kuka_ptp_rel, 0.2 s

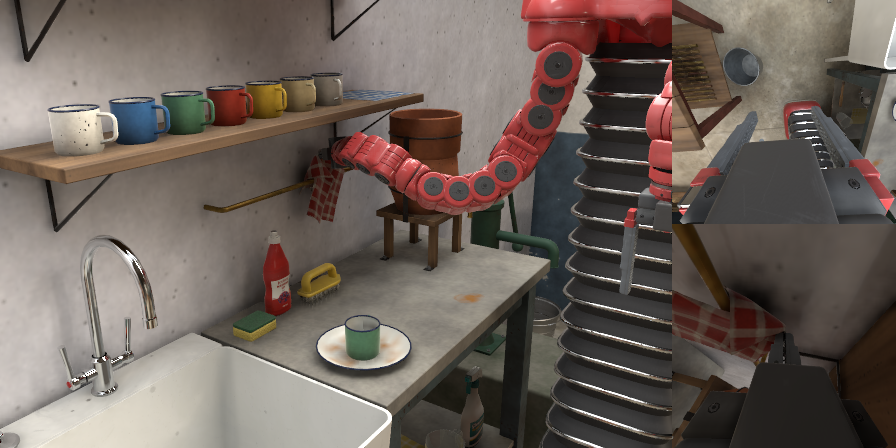R joints 74 9 -17 23 -87 -20 -45, 184 -785 378, -48 -85 -21, -10 -18 98, 2. L joints 52 34 -34 4 13 -37 19, 655 169 373, 0 0 -100, 0 -100 0, 80. Torso joints 888. Camera 1536 289 735, -75 -58 -31, -60 80 -2

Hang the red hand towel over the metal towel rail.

R: PTP_REL {A1 0.23, A2 -0.13, A3 -0.90, A4 0.37, A5 1.08, A6 -0.54, A7 -2.27}
